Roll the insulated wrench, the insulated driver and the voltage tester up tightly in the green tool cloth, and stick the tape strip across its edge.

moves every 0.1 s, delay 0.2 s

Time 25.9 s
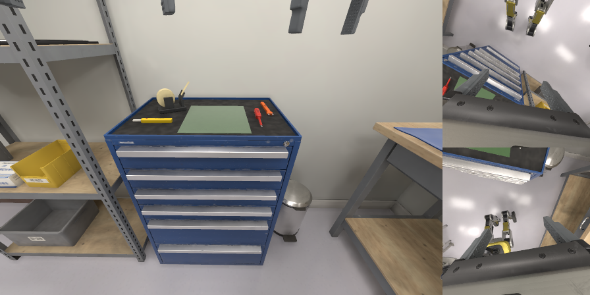C533 R543495333500600500593500538110e583474283 L473491297500600500407500462110e434471247 E478533

hold
R500498500 L500498500
R500493500e500493500 L500493500e500493500
R500486500e501485500 L500486500e499485500
R500480500e500479500 L500479500e500479500
R500475500e498477500 L500475500e503478500
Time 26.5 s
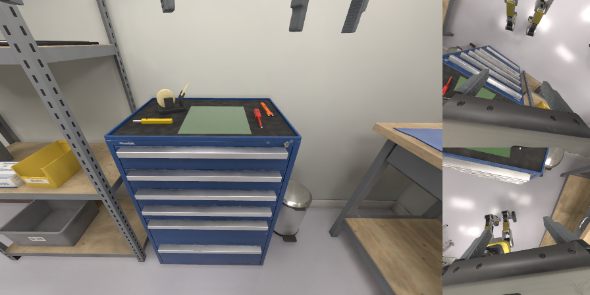C533 R543494333500600500593500538110e583474283 L473491297500600500407500462110e434472247 E478533

R500473500e497477500 L500474500e505477499
R500476500e498479500 L500477500e502478499
R500479500e500480500 L500479500e500479500
R500480500e501480500 L500480500e499479500
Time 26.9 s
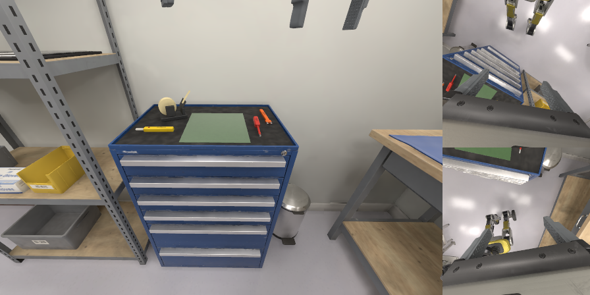C533 R544493333500600500593500538110e582474283 L473490297500600500407500462110e435471247 E478533

R500481500e501479500 L500480500e499479501
R500479500e500479500 L500479500e500479500
R500478500e500479500 L500479500e501479500
R500480500e500479500 L500480500e500479500
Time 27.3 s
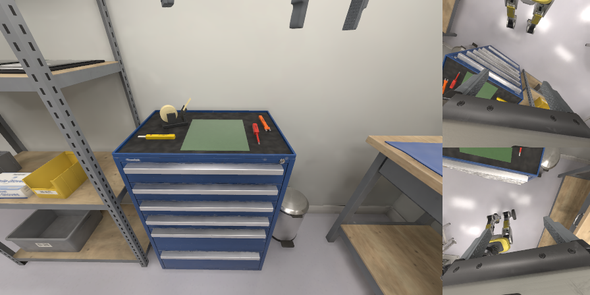C533 R543493333500600500593500538110e582474283 L473490297500600500407500462110e435471247 E478533

R500481500e500480500 L500480500e499480500
R500481500e501480500 L500481500e498481501
R500485500e503481500 L500485500e496481501
R500492500e504488500 L500492500e496487500
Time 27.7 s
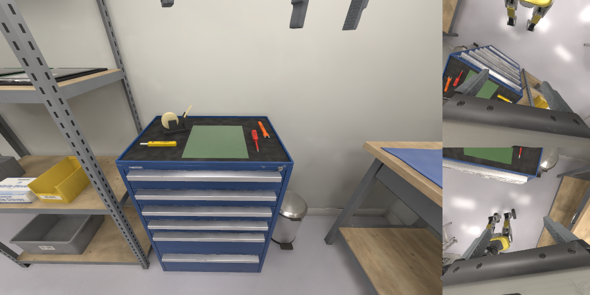C533 R543493333500600500593500538110e582474283 L473490297500600500407500462110e435471247 E478533

hold
hold
hold
hold
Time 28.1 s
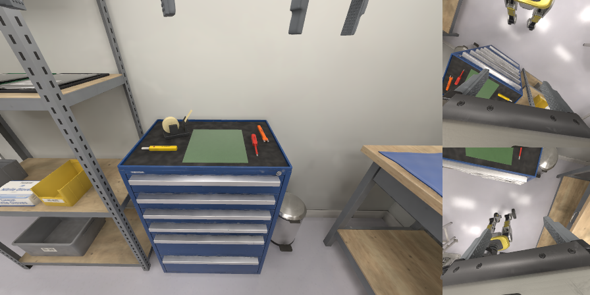C533 R544495333500600500593500538110e583474283 L473492297500600500407500462110e433471247 E478533

B501500499
B507500493
B519500482
B532499470
B543498460
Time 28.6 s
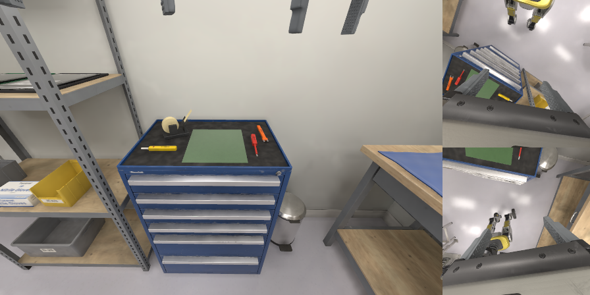C532 R543494333500600500593500538110e583474283 L473491297500600500407500462110e434471247 E478533

L500501504 B552498451
R501500501 B559497444
R501500500 L501500501 B563497439
B564496438
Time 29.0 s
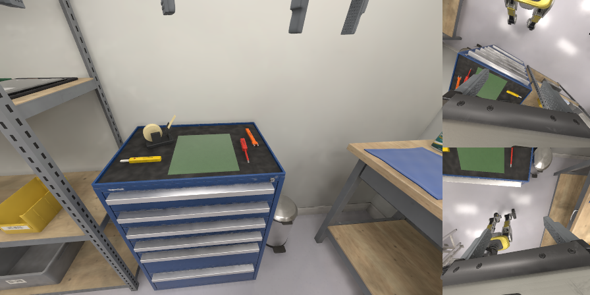C533 R543494333500600500593500538110e583474283 L473491297500600500407500462110e434471247 E478533

B563496439
B560497443
B554498449
B545498457
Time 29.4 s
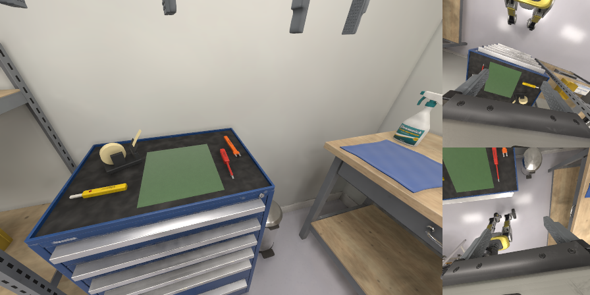C533 R544495332500600500593500538110e584474282 L474491297500600500407500462110e434471247 E478533

B534498466
R501499498 B523499477
L500499497 B511500490
R499499498 B502500505
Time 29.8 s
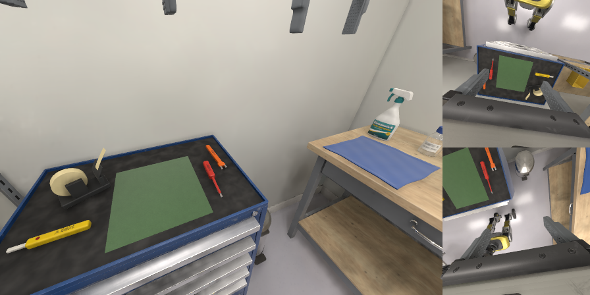C533 R544495332500600500593500538110e584474282 L474492297500600500407500462110e434471247 E478533

B498500519
B499500524
R499500501 B500500518
hold
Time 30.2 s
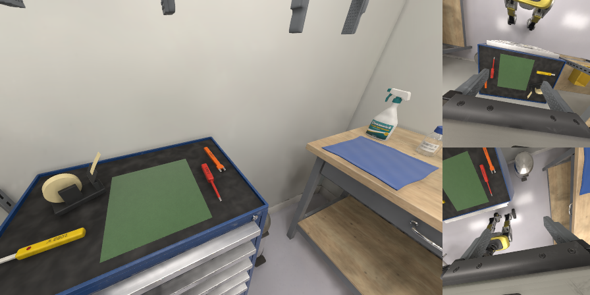C533 R544494332500600500593500538110e583474283 L473491297500600500407500462110e434471247 E478533

hold
hold
hold
hold
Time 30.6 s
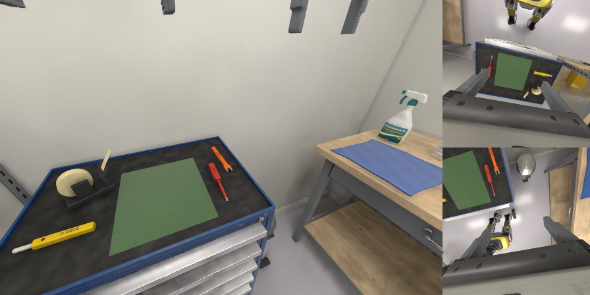C533 R543494332500600500593500538110e583473283 L473491297500600500407500462110e434471247 E478533

R530508496498507502489e522507489 L477526498492498504483
R561517491496513505479e543516478 L454552493484496508467e467512502
R572528486493514509500e553527473 L444563487479496508500e464511495
R566536485492513513488e551534474 L445560479478497506479e469508491
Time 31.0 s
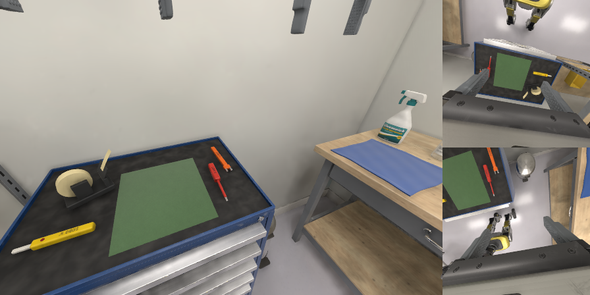C533 R548496332499600499594501534100e586474281 L470495296498600496408497462110e431472248 E478533

R548546496496512519500e551548482 L450555472479497503500e467511492
R530553510502511524490 L457549467480496500488e465517493
R511548519505508523500 L475534467481495496500e471517495
R495534523507506519500 L497514469482494491500e481512497
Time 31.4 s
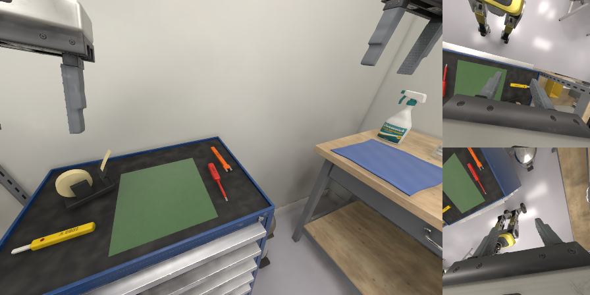C533 R574510328478597493596523514077e609490271 L447521288490593465411476461060e416477245 E478533

R486524523507505516500e511543509 L510500471482492489500e487508498
R484522523507504515500e507534505 L513497471482491488500e487508497
R483521524508504515491 L515497472483490487500e486509495
R467519534511505521500 L531492479483482480503e485510494
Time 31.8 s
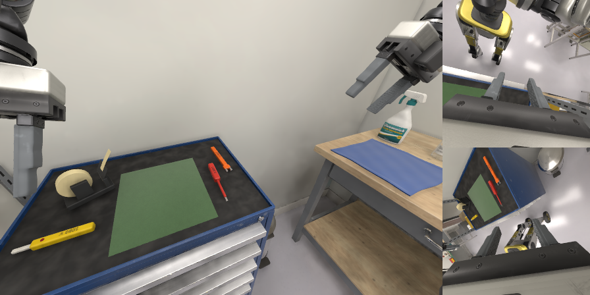C533 R575527337449586505586550508067e620515273 L442530274504580441412475460048e406482243 E478533

R447517545515507528492 L552483490482471473500e483513493
R433508549515508531500 L561474510483462471497e479519494
R427494544512508531496 L559467530484456472500
R426475531501508536500 L548461547483454475500
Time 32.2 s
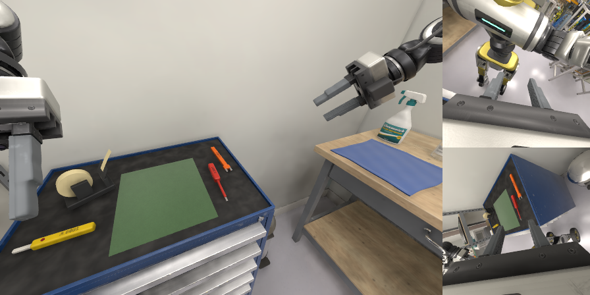C533 R560535351426564522567573513050e621523274 L456526265543556429420488442051e400486241 E478533

R428459518488508542500 L536459559480453477500
R437452511476507544500 L520461568476453479500e489508491
R445454509469505542500 L504466574474454481500e492505490
R454460510464505539500 L487475577471456482500e492506490
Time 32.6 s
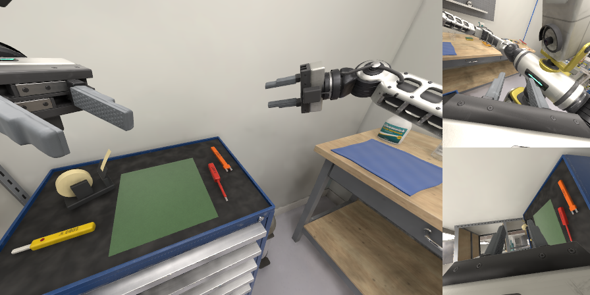C533 R529526365408519534523597507046e615536287 L477511283593516466468489406046e392494238 E478533

R461469512460504535500 L475485575469458483500e492506491
R472480511465503527500 L471496561473465487500e493504492
R482491508473502518500 L473504542479475491500e495504494
R488497507477502513500 L476507532482480492500e496503495
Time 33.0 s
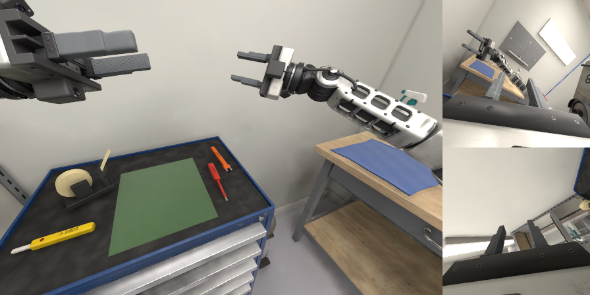C533 R508510369410485540467585458046e606542299 L474500314595489529520450415046e389496234 E478533

R488498507478502512500 L476507530483481493500e498502497
R488500507479502510500 L476509526484482493500e498502497
R489504506479502508500 L476512521485484494500e497503496
R491506506480503507500 L477515517485486495500
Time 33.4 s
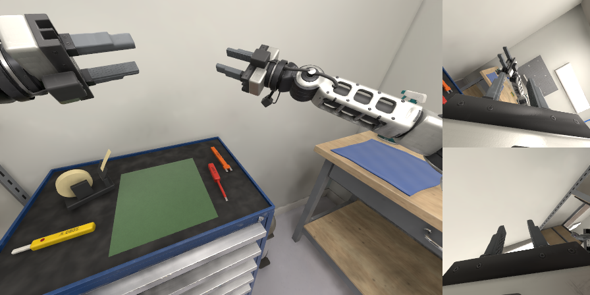C533 R501507372414481548451559436046e603534303 L464502328581490558534428440046e387497232 E478533

R492508506481503507500 L477516515485486494500
R492509506481503507500 L477516515484486494500
R490513505476504507500 L471522514481483493500
R487521504467506509500e484465502 L461535511473478491500
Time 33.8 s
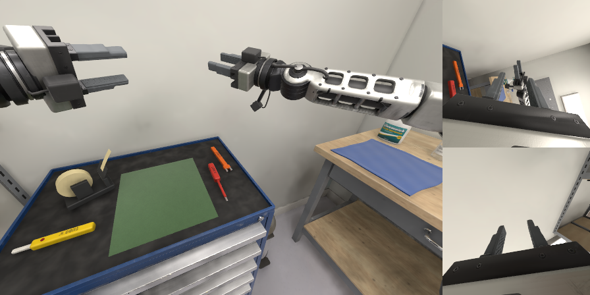C533 R496509375419487557442527423046e601521304 L453508338563501578538412470046e386499231 E478533

R486530503459509509500e480459500 L452550505465474489500
R489540499454512508500e474451496 L452557493460472488500
R495543495453514506500e469446491 L456559481459472489500
R501539491461515503500e471454489 L467549472465477491500
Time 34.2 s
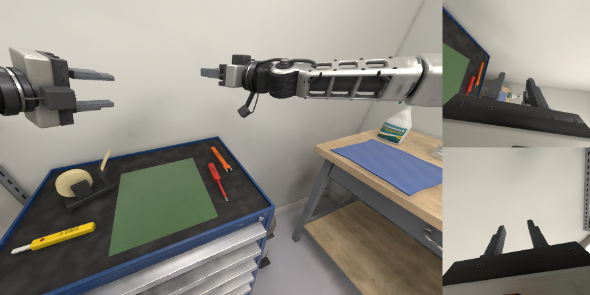C533 R491517377425506565435483426046e595507305 L437523342539527588527405517046e383504230 E478533

R504532490469514501500e479470491 L477538470471483494500
R505530488473512500500e486484496 L483532469473485495500
R507530485472514500500e491493499 L484531463471485495500
R512534477467518498500e498504504 L484531448465484495500
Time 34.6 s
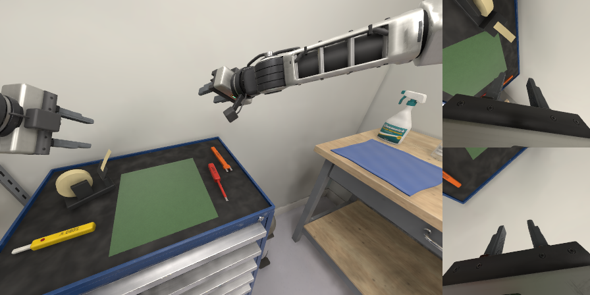C533 R491533374437540567425445463046e584490301 L423544332517566573500426567046e383502227 E478533

R517538469463522496500e505517510 L483529435460482495500
R524537462460526496500e509526514 L475516427459480501500e500497494
R529533458458529496500e511530515 L469504429461482507500e500498495
R533525453458532494500e509525511 L478497455475489507500e500499499
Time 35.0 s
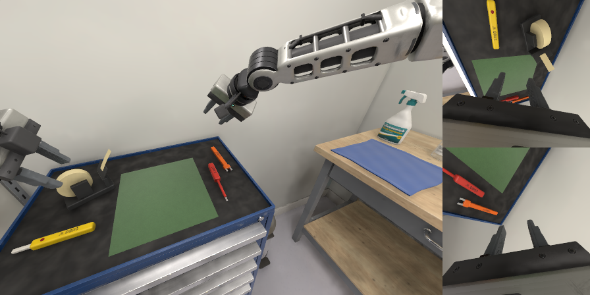C533 R496547365455570555421440511046e583491303 L416557310510593535475468591046e383500224 E478533

R536517451460533492500 L492498484e501499502
R543507461468535487500
R548498474477534482500e502500499
R533497487488523486500e501503501
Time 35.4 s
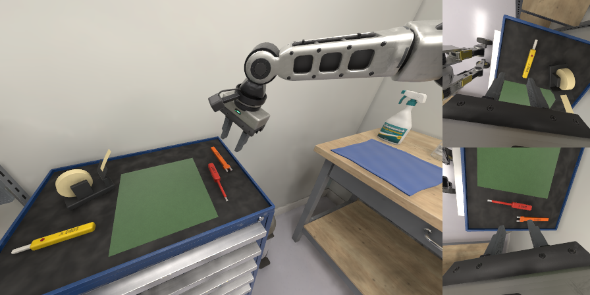C533 R509559345479596518437473573046e587500307 L407558291500600500460500592046e383500222 E478533

hold
R502500501499502498500
L499500500
hold
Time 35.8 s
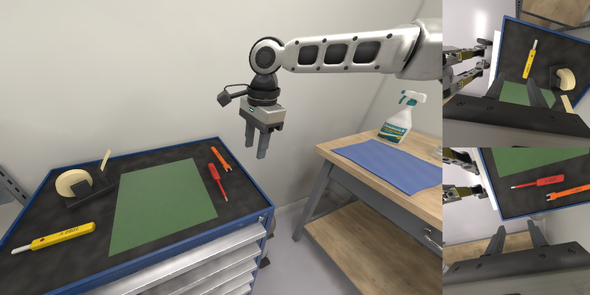C533 R523558338499600501462499593046e588500306 L407558291500600500460500592046e383500223 E478533

E502501
E518506
E546515
E572523
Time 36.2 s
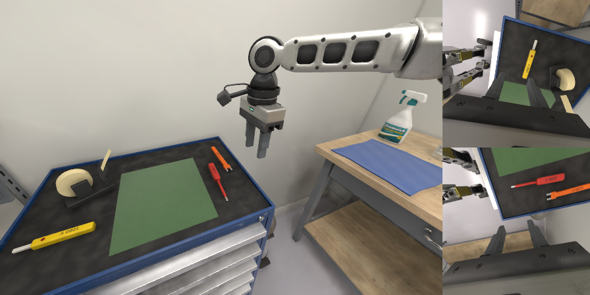C533 R523558338500600500462500593046e587500306 L407558291500600500461500592046e383500223 E478533

E582526
E568522
hold
hold
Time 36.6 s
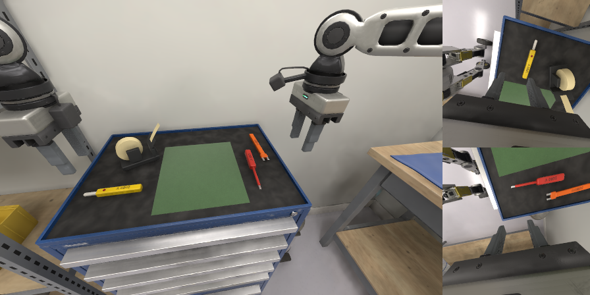C538 R553556328500600500490500599046e606498280 L429556316500600500488500599046e387498257 E494538

hold
hold
hold
hold
hold
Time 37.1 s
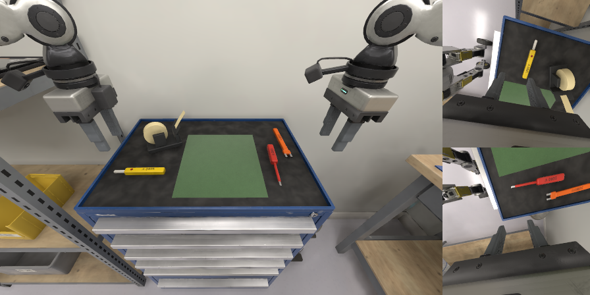C540 R563555323500600500500500600046e611497269 L438555323500600500498500600046e390497269 E500540

L501512506
L501525513
L502537520
L502544524e507522523
L502547524e509524524
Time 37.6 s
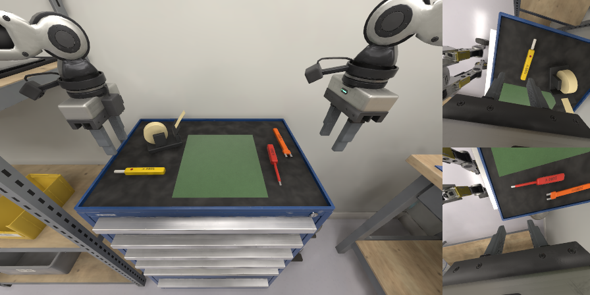C540 R563555323500600500500500600046e611497269 L438562326500600500498500600046e391499271 E500540

L501546522e510519520
L501540515
L501531509
L500517504
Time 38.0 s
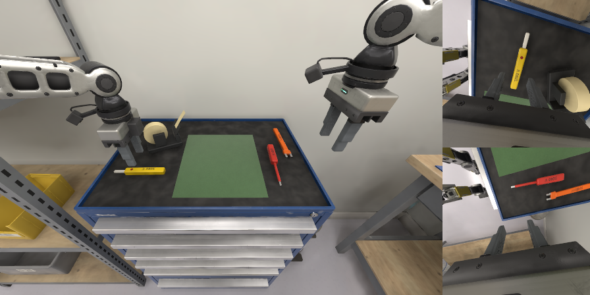C540 R563555323500600500500500600046e611497269 L439582336500600500498500600046e395507281 E500540

L500505501
hold
hold
L500507500
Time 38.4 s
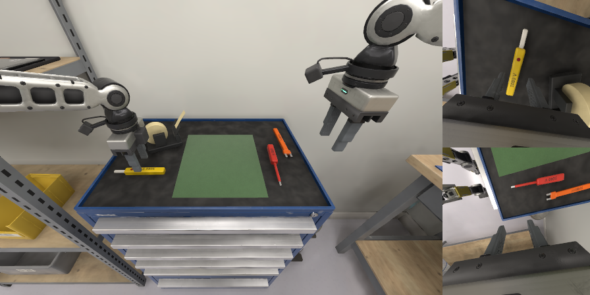C540 R563555323500600500500500600046e611497269 L439588337500600500498500600046e397511284 E500540

L500513500500501500500
L500516500
L500514500e498513502
L500509500e498513502
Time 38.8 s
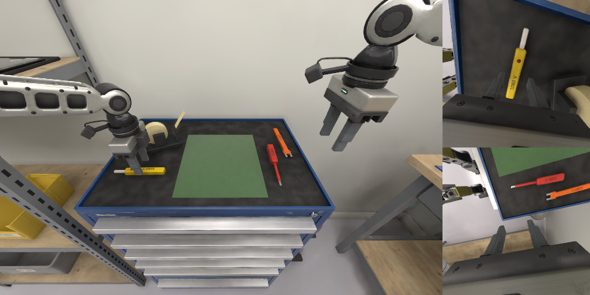C540 R563555323500600500500500600046e611497269 L439592337500600500499500600046e397512284 E500540

Le499504500
L500500500
hold
hold
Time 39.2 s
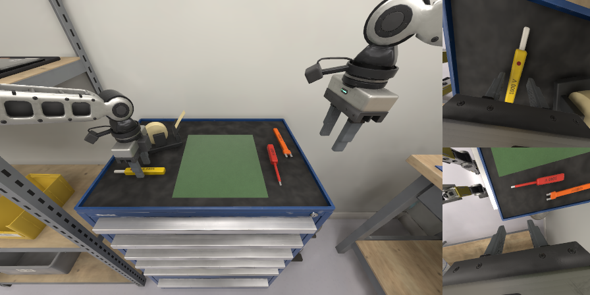C540 R563555323500600500500500600046e611497269 L439595337500600500499500600046e396516285 E500540

L499502500
L500504500
L500506500
L500506500
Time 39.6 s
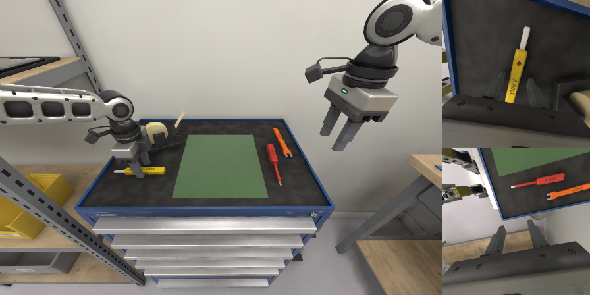C540 R563555323500600500500500600046e611497269 L439595337500600500499500600046e396516285 E500540

L500505500
L500505500
L500505500
L500506500
